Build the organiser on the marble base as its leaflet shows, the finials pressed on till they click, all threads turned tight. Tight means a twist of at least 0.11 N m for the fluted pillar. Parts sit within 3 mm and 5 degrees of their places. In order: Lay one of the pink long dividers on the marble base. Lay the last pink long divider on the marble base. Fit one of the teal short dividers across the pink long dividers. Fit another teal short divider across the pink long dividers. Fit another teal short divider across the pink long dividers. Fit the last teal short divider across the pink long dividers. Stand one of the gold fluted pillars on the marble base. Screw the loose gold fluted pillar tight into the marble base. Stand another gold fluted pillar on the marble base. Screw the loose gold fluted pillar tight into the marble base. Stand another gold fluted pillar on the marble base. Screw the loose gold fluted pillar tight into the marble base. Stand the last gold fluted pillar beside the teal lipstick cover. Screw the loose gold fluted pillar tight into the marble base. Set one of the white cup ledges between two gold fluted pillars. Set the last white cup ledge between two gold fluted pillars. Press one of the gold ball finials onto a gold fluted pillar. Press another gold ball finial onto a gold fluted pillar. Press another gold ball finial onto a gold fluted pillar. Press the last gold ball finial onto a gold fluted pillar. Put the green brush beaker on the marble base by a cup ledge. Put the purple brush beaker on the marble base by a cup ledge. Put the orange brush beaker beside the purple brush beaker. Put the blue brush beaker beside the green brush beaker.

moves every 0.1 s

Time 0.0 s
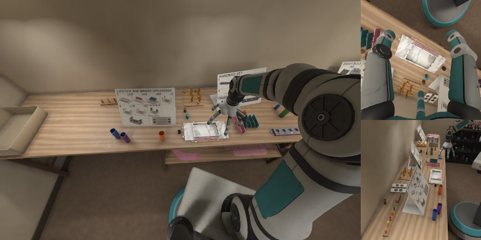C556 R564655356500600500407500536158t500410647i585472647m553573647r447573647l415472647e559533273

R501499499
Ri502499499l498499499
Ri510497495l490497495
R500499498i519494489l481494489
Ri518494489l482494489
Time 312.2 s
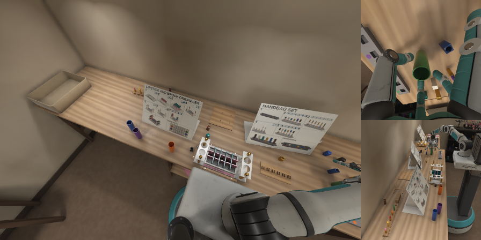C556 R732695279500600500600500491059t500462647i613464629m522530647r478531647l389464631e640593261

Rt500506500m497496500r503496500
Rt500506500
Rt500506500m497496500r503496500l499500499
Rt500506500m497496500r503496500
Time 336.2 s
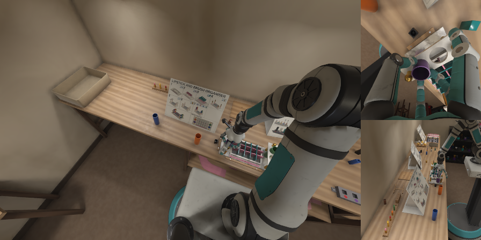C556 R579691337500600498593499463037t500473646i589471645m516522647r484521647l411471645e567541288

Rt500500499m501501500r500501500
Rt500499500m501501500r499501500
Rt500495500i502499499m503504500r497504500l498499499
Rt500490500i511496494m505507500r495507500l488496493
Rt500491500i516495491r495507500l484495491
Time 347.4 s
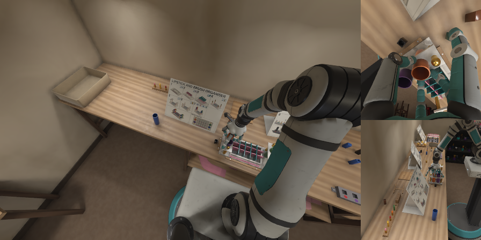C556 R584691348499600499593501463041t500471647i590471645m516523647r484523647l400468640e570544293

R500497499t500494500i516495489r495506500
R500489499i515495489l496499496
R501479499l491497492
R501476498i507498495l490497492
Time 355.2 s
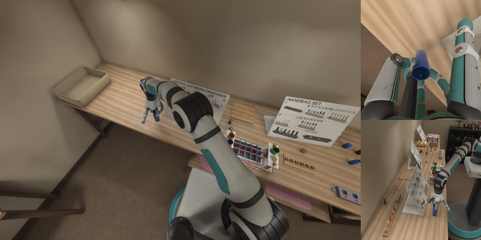C556 R460680388500600501593501463034t500475646i602467638m515520646r485520646l398467638e512579310

R534451485l506502504
R547459480
R556470476l505501503
R561481474
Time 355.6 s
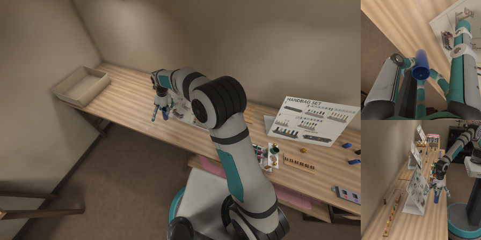C556 R480665380499600501593501463034t500475646i600467640m515521646r486520646l404469642e524558301

R563489473
R564493472
R564495472l502501501
R564495472
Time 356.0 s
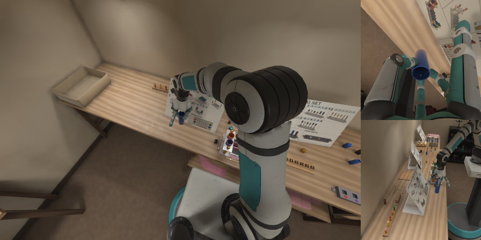C556 R507663368499600501593501463034t500475646i600467640m515521646r486520646l406469643e538544291

R564495473
R564495473
R564495472l502501501
R564495472
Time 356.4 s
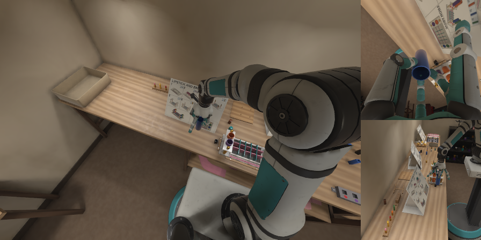C556 R535661357499600501593501463034t500475646i600467640m515521646r486520646l408470644e549536279

R564495473
R564495473
R565495473
R565495473
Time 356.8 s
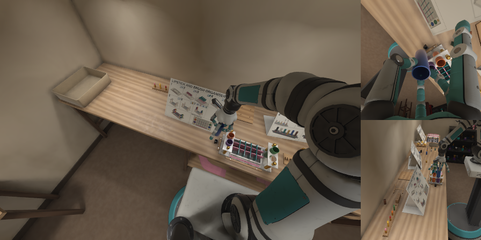C556 R562659346499600501593501463034t500475646i600467640m515521646r486520646l409471645e557531268

R564495473
R564495473
R565495473
R565496473
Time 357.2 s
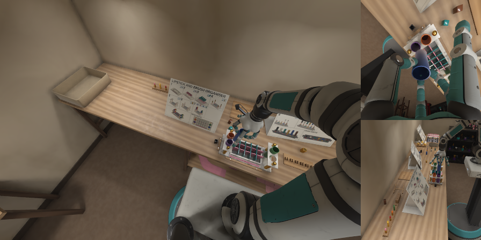C556 R589657335499600501593501463034t500475646i600467640m515521646r486520646l409471645e562530261

R565496473
R565495473
R565495473
R565496473
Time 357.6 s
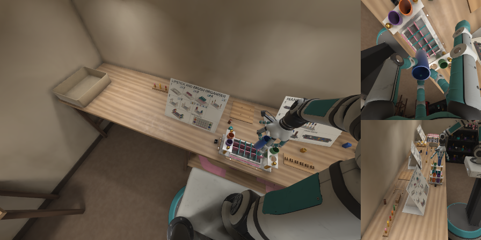C556 R617655324499600501593501463034t500475646i600467640m515521646r486520646l409471645e567530259

R565497473
R558502476
R547510481
R531515488
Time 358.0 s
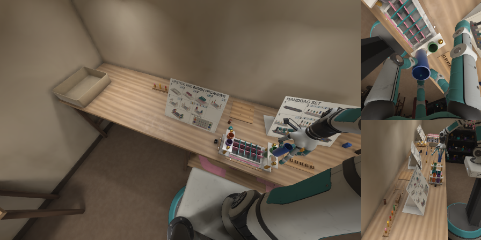C556 R639658314499600501593501463034t500475646i600467640m515521646r486520646l409471645e576532262

R515517494
R505513498500499499500
R501506499
R500501499500500499500
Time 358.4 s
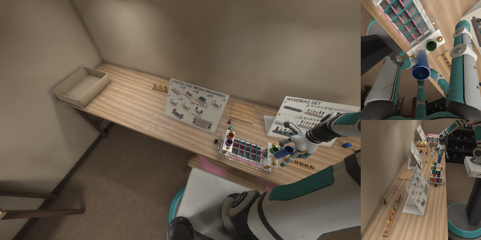C556 R641663314500600501593501464034t500475646i600467640m515521646r486520646l409471645e581534264

hold
hold
R500499500
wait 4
R499501498
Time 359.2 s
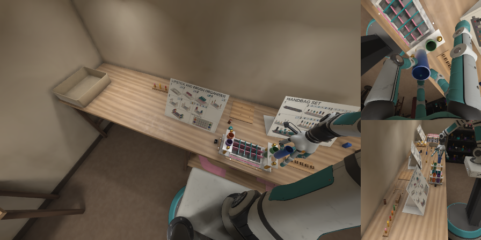C556 R641663314500600500593500464034t500475646i600467640m515521646r486520646l409471645e581534265

R498504497
R498505497
R499506498
R499511499
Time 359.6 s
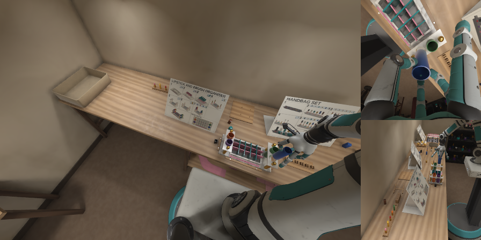C556 R641665313500600500593500464034t500475646i600467640m515521646r486520646l409471645e582534265

R500517499
R500520499
R500520499
R499519499
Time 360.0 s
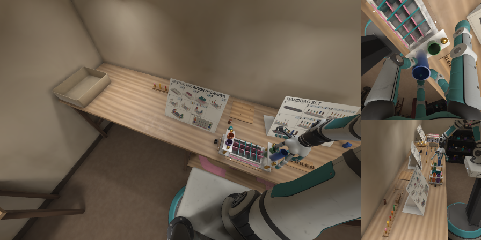C556 R641673313500600500593500464034t500475646i600467640m515521646r486520646l409471645e586537269

R499519499500500500500
R499519499
R500519499
R500519499
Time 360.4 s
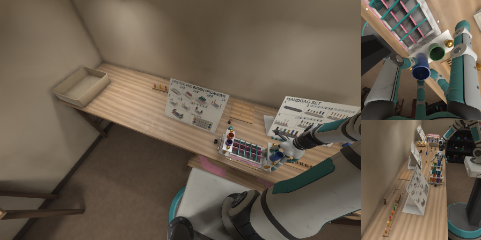C556 R641682313500600500593500464034t500475646i600467640m515521646r486520646l409471645e591540273

R500519499
R499519499m493489494r507489494l501500500
R499518499
R500511499
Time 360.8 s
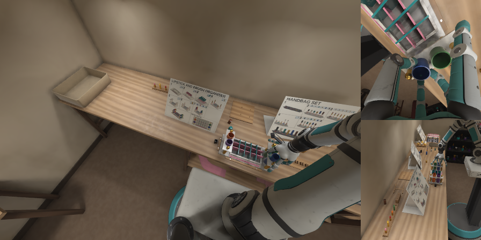C556 R640691313500600500593500464034t500475646i600467640m515520646r485520646l410471645e596544277

R500503499r507490495l501500500
hold
hold
Rt500511495m495492496r505492496
R500499499500499500500t500504499m498497499r502497499
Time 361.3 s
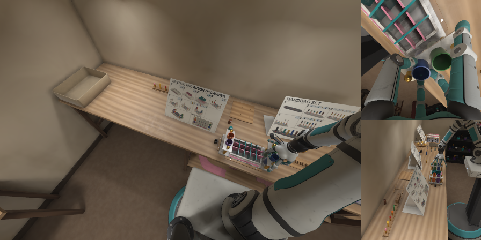C556 R641691313500600500593500464034t500475646i600467640m515520646r485520646l411471645e596545277

Rt500499500m500501500r500501500
R499500499500500500500
R499500499m501500500r500501500
Rt500499500m501501500r499501500
R500499499t500497500m502502500r498502500
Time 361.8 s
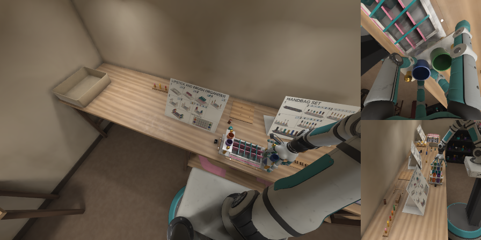C556 R640691313500600500593500464038t500472647i600467640m516522646r484522647l411471645e596545277

Rt500493500i504499497m504506500r495506500l492497496
Rt500491500i506498495m505507500r494508500l484495491
R500498499i509497492l484495490
R500490499l487496491
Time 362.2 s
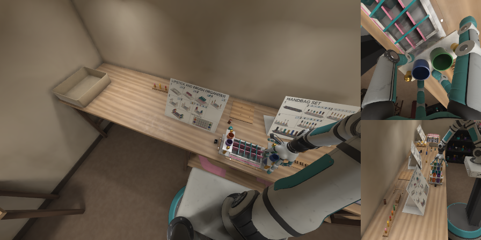C556 R640691313500600500593500464056t500463647i607465634m521529646r479529647l396466636e596545277

R500481499i507498494l491497492
R499473499l494498495
R499469499l497499497
R500467499
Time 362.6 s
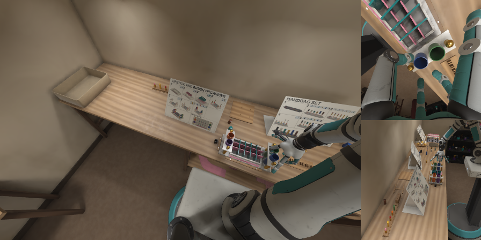C556 R640679313500600500593500464057t500463647i612464630m521530647r478530647l389464631e590540272

R500468499
R500474499l497499497
R500481499
R500489499
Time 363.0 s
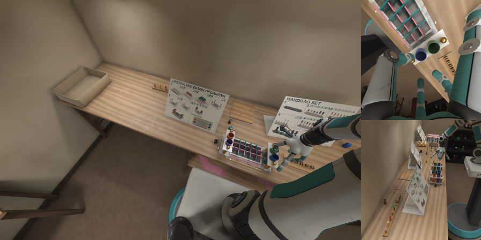C556 R641669313500600500593500464057t500463647i612464629m521530647r478530647l389464630e584536267

hold
hold
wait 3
R499500500
hold
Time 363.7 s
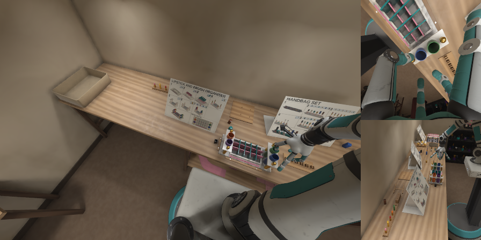C556 R640669313500600500593500464057t500463647i612464629m521530647r478530647l388464630e584536267

R499500500
hold
hold
hold
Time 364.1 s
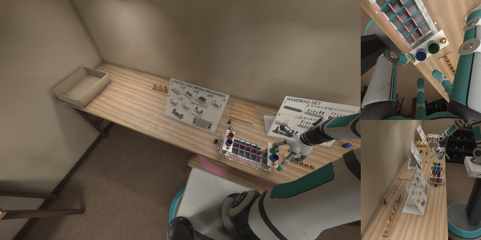C556 R640669314500600500593500464057t500463647i612464629m521530647r478530647l388464630e584536267

hold
hold
hold
hold
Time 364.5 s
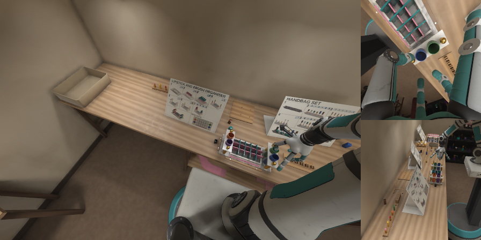C556 R640669314500600500593500464057t500463647i612464629m521530647r478530647l388464630e584536267

done
